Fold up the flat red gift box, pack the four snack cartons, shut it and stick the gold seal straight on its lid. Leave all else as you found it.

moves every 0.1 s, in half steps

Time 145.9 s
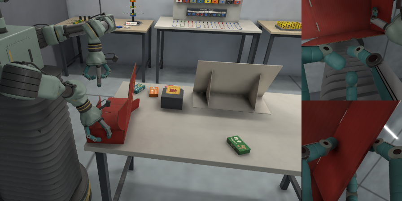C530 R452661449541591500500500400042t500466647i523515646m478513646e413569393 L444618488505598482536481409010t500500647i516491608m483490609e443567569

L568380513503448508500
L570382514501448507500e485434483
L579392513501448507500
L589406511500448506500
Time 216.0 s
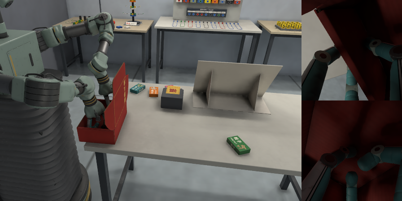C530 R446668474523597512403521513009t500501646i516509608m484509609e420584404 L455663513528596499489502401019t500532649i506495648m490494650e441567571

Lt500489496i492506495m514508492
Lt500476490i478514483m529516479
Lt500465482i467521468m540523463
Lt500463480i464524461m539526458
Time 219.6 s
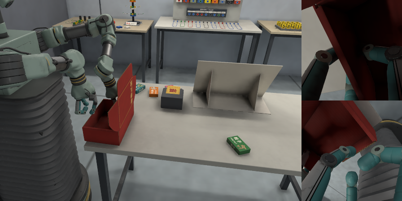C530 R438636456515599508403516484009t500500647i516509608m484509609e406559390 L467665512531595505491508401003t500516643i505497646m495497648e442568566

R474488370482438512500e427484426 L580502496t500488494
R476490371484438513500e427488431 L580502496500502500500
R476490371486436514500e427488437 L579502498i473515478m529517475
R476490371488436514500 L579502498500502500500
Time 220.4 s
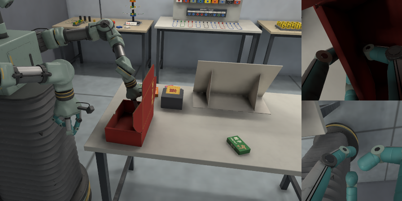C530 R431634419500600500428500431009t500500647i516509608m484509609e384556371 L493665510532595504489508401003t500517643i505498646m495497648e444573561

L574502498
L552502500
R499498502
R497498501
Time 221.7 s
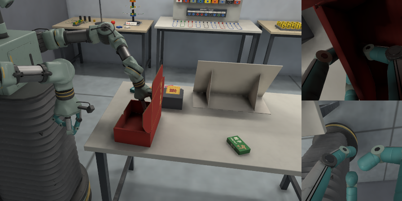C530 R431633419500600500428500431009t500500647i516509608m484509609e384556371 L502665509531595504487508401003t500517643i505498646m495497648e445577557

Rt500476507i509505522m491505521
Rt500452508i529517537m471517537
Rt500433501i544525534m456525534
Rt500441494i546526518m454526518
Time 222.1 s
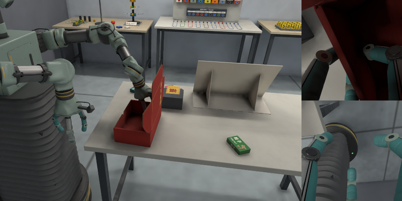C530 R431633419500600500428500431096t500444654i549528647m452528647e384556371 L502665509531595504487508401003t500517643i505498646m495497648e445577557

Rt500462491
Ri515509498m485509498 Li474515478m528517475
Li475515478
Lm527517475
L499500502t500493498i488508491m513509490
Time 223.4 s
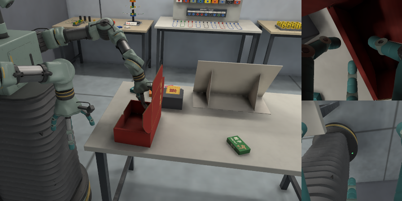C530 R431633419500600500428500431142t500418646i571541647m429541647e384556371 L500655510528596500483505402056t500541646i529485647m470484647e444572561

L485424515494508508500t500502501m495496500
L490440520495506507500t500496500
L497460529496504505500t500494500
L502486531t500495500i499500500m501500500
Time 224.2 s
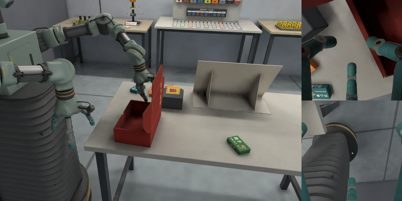C530 R431633420500600500428500431142t500418646i571541647m429541647e384556371 L500649516524597496479501402056t500535646i531482646m469482647e442567569

L497528503
L497522501
hold
hold
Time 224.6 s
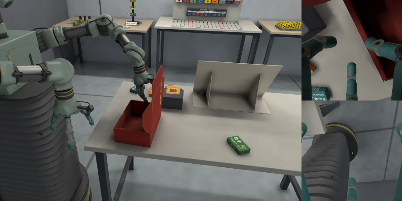C530 R431633420500600500428500431142t500418646i571541647m429541647e384556371 L500651515525597495479500402054t500533645i531482646m469482647e442569569

Lt500503502
Lt500504503
Lt500505503
Lt500506503
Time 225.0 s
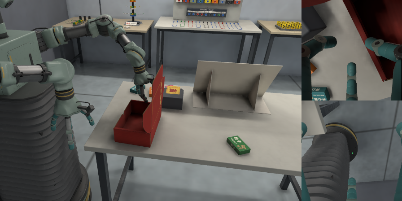C530 R431633420500600500428500431142t500418646i571541647m429541647e384556371 L500651515525597494479500402054t500533646i531482646m469482647e442569569

hold
L498512506t500510502i503498500m497498500
L497490507t500521501i510494500m489494500
L496464514501500503500t500532500i517490500m482490500
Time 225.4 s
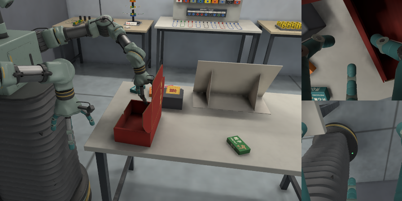C530 R431633420500600500428500431142t500418646i571541647m429541647e384556371 L500651516524597495479501402072t500547648i536479647m464479647e442570569

L496432535481506503500t500523498i516491500m483490500
L487422564463510506500t500507499
L465432585458512508500t500497500
L437446589465510511500t500494500
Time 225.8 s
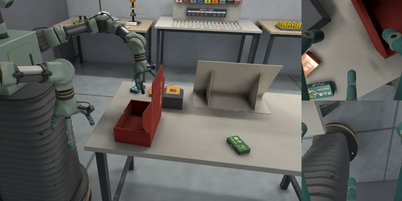C530 R431633420500600500428500431142t500418646i571541647m429541647e384556371 L497640525520595477474482405101t500560647i549472647m450471647e437567584

L405468573485508511500t500497500i501499500
L382484555504504512500e447472575
L368494541517502511500e454464552
L364496535521500511500e460462540
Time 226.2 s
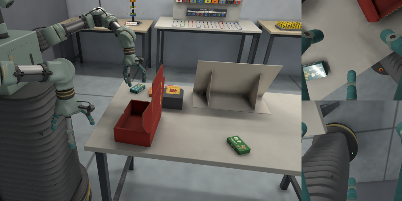C530 R431633420500600500428500431142t500418646i571541647m429541647e384556371 L481637535514596476473480406100t500558647i550471647m450471647e427564601

L364498536523500512500
L363500538522500514500
L363500538522500514500
L363500538522500514500
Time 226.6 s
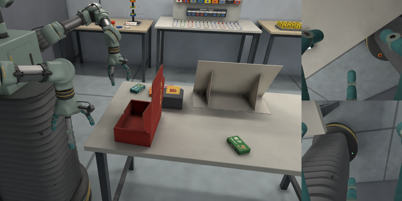C530 R431633420500600500428500431142t500418646i571541647m429541647e384555371 L455637542506599490474492404100t500558647i550471647m450471647e420559607

L364498536523500512500e474496526
L371498535521500511500
L408498524516500509500
L451498514
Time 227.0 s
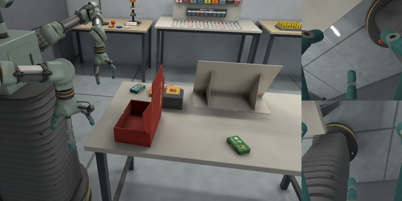C530 R431633420500600500428500431142t500418646i571541647m429541647e384556371 L435637548501600501474501403100t500558647i550471647m450471647e415559612

hold
hold
L500498500500500500500
hold
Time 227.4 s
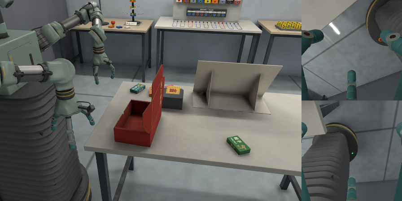C530 R431633420500600500428500431142t500418646i571541647m429541647e384556371 L435637548500600502474502403100t500558647i550471647m450471647e415558612

B503502499
B513507495
B526514489
B537520484
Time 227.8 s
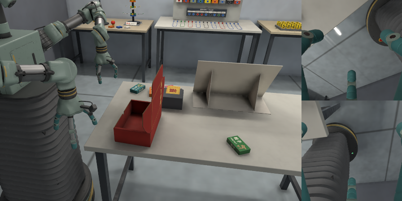C530 R434633420501600500427500432142t500418646i571541647m429541647e388556372 L439636548501600502473502404100t500558647i550471647m450471647e422558613

B544523482
B546524482
B541522483
B531517487
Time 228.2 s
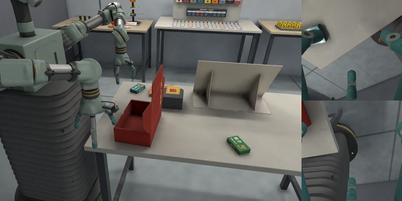C530 R453634422499600500423499436142t500418646i571541647m429541647e400556376 L466638550500600501468501405100t500558647i550471647m450471647e447558614

B517509492
hold
hold
L493496497
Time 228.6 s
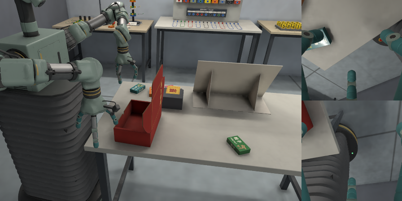C530 R453633422500600500423500437142t500418646i571541647m429541647e402555376 L466637549501600502467502406100t500558647i550471647m450471647e453558615

hold
hold
hold
hold
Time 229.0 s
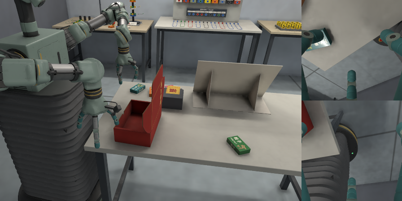C530 R454633422499600500423499437142t500418646i571541647m429541647e403556377 L468638550500600502467502406100t500558647i550471647m450471647e453558614

hold
hold
hold
hold
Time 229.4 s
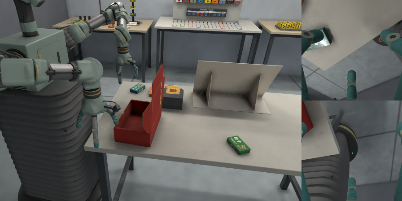C530 R454633422500600500423500437142t500418646i571541647m429541647e403556377 L467637550501600502467502406100t500558647i550471647m450471647e453558615

hold
L512510524500528500500e492520520
L525520549500558500500e479536539
L537530572499580502500e469550554
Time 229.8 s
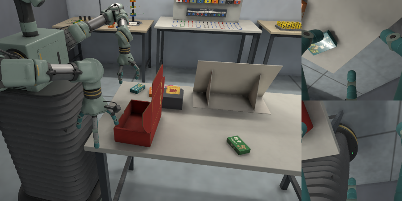C530 R454633422500600500423500437142t500418646i571541647m429541647e403555377 L470639554501600501450502414100t500558647i550471647m450471647e451561617

L541532578499586502500e465550553
L541534578499588502500e467554547
L539532577500588500500e468548541
L540532575500590500500e469548537
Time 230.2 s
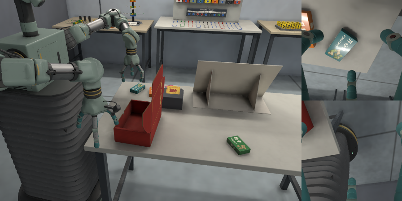C530 R454633422500600500423500437142t500418646i571541647m429541647e403556377 L477645567500600500414500449100t500558647i550471647m450471647e445570626

L540532575500590500500
L540532575500588500500
L537530572500584500500
L526520552500560500500
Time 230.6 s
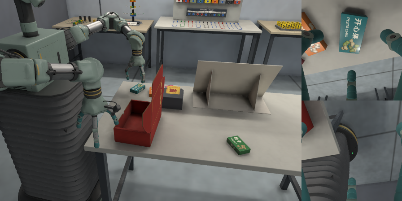C530 R454633422500600500423500437142t500418646i571541647m429541647e403556377 L484651579499600500400499496100t500558647i550471647m450471647e440575631

hold
L503500508501512498500
hold
hold
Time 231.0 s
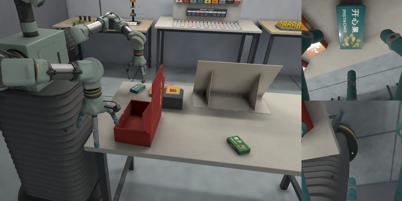C530 R454633422500600500423500437142t500418646i571541647m429541647e403556377 L485652582500600500400500506100t500558647i550471647m450471647e439576632

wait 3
L496496498
hold
hold
L496496498
hold
hold
L498522499500498500500
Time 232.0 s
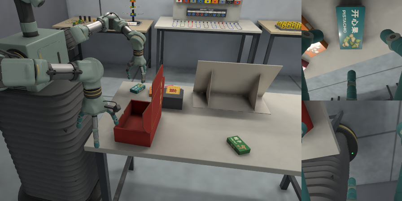C530 R454633422500600500423500437142t500418646i571541647m429541647e403556377 L485652581500600500400500505100t500558647i550471647m450471647e439576632

L498546499
L498564499
L498564499500498500500
L498556499
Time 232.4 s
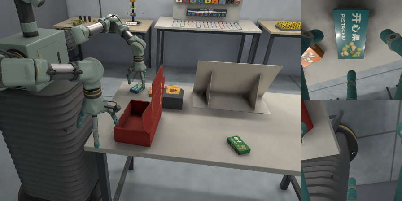C530 R454633422500600500423500437142t500418646i571541647m429541647e403556377 L485662581500600500400500504100t500558647i550471647m450471647e441579631

L498546499e510526496
L498528499
hold
hold
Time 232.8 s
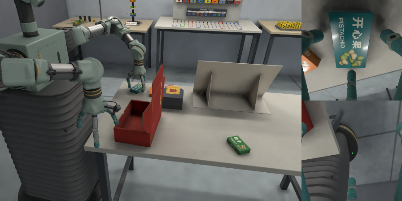C530 R454633422500600500423500437142t500418646i571541647m429541647e403556377 L485667581500600500400500504100t500558647i550471647m450471647e442582631

hold
Lt500496500i496502500m503502500
Lt500495500i496503500m504502500
Li496503500m504502500
Lt500497500i496503500m504502500
Li496502500m504502500
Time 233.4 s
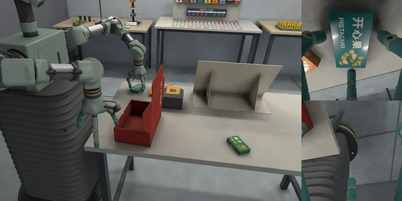C530 R454633422500600500423500437142t500418646i571541647m429541647e403556377 L485667581500600500400500504092t500554647i546474647m453473647e442582631

Li496502500m504503500
Lt500497500i496502500m504503500
Lt500495500i496502500m504503500
Li496502500m504502500
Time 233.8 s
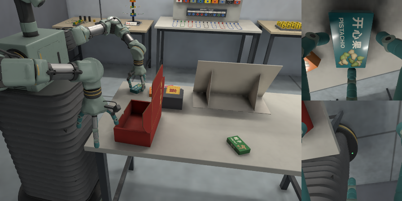C530 R454633422500600500423500437142t500418646i571541647m429541647e403556377 L485667581500600500400500504083t500551647i542476647m457476647e442582631

Lt500495500i496502500m504502500
Lt500495500i496502500m504502500
Lt500495500i496503500m504503500
Lt500495500i496503500m504503500
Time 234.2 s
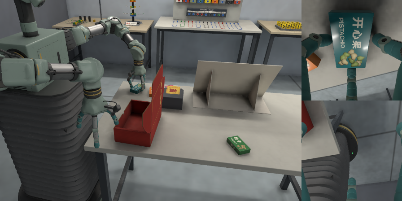C530 R454633422500600500423500437142t500418646i571541647m429541647e403556377 L485667581500600500400500504071t500544647i537479647m462478647e442582631

Lt500495500i496503500m505503500
Lt500495500i495502500m505502500
Lt500495500i495502500m505502500
Lt500499499i498501499m503501499
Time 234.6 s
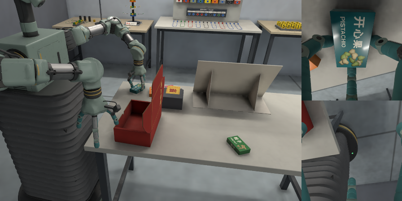C530 R454633422500600500423500437142t500418646i571541647m429541647e403556377 L485667581500600500400500504063t500540647i534480647m466480647e442582631

Lt500496499i494504498m506504498
Lt500492498i489507497m510507497
Lt500491498i489508497m510506497
Lt500491498
